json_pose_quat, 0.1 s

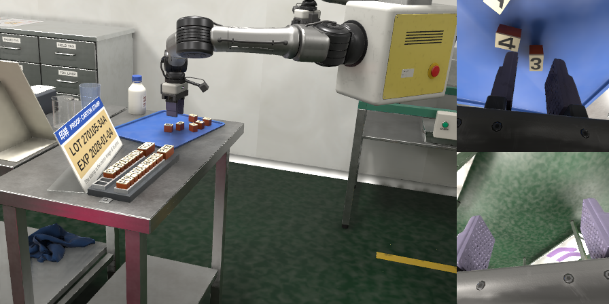R 561 -108 301, 0 0 -100, 0 -100 0, 94. L 474 498 78, 0 0 -100, -60 80 0, 32. Base. Camera -1077 1242 572, 80 -50 -35, -51 -86 5
{"right": {"position": [0.561, -0.108, 0.301], "rotation": [0.001, 1.000, 0.000, 0.000], "gripper": 0.094}, "left": {"position": [0.474, 0.498, 0.078], "rotation": [0.002, 0.318, -0.948, 0.000], "gripper": 0.032}, "base": [0.000, 0.000, 0.000]}

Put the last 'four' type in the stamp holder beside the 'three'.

{"left": {"position": [0.494, 0.476, 0.062], "rotation": [-0.002, 0.285, -0.959, -0.001]}}
